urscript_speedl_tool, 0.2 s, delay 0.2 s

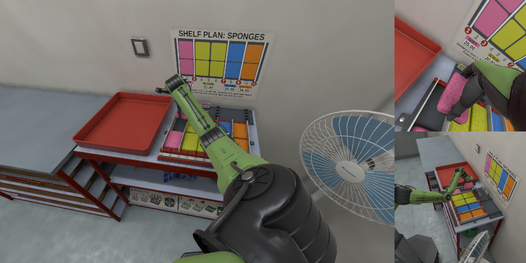R -77 509 665, 0 100 -2, 24 2 97, 96, tips 15 -10 124, 21 106 124, 4 107 125, -13 104 121. Base. Head -49 46. Camera 617, 0 72 70, 100 0 0

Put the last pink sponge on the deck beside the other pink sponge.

speedl(in_tool([0.012, -0.015, 0.084, 0.00, 0.01, -0.03]), a=5)
rq_move(0)
set_thumb([0.000, 0.000, 0.000])
set_index([0.000, 0.000, 0.000])
set_middle([0.000, 0.000, 0.000])
set_ring([0.000, 0.000, 0.000])
set_base([0.000, 0.000, 0.00])
set_head([0.00, 0.00])
